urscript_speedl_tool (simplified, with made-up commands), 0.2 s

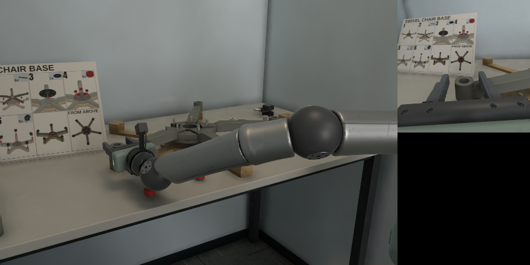R -219 347 994, -57 -4 82, 82 -6 56, 56. Camera 427, 0 30 95, 100 -1 0

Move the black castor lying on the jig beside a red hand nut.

speedl(in_tool([0.012, 0.000, 0.000, 0.00, 0.00, 0.00]), a=5)
rq_move(126)
